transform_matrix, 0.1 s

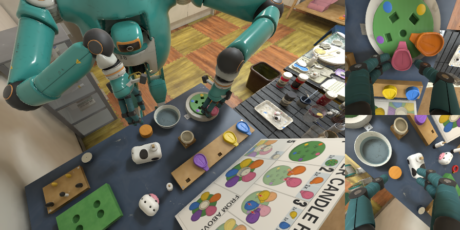R 410 -10 133, 35 21 -91, 92 -27 29, 61, tips 0 -40 146, 12 38 147, -12 38 147. L 400 279 46, 0 -1 -100, -41 91 -1, 51, tips 0 34 145, 12 -35 146, -12 -33 147. Base. Camera 732 45 568, -55 10 -83, 23 97 -4
right matrix: 0.188 0.917 0.352 0.410 0.938 -0.273 0.211 -0.010 0.290 0.291 -0.912 0.133; gripper: 0.061; thumb: 0.000 -0.040 0.146; index: 0.012 0.038 0.147; middle: -0.012 0.038 0.147
left matrix: -0.912 -0.409 -0.005 0.400 -0.409 0.912 -0.009 0.279 0.008 -0.006 -1.000 0.046; gripper: 0.051; thumb: 0.000 0.034 0.145; index: 0.012 -0.035 0.146; middle: -0.012 -0.033 0.147
base: 0.000 0.000 0.000

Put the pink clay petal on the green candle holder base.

right matrix: 0.188 0.917 0.352 0.410 0.938 -0.273 0.211 -0.011 0.290 0.291 -0.912 0.133; thumb: 0.000 -0.039 0.145; index: 0.012 0.039 0.147; middle: -0.012 0.039 0.146
left matrix: -0.912 -0.409 -0.004 0.400 -0.409 0.912 -0.008 0.279 0.007 -0.006 -1.000 0.053; gripper: 0.053; thumb: 0.000 0.035 0.145; index: 0.012 -0.037 0.146; middle: -0.012 -0.034 0.147
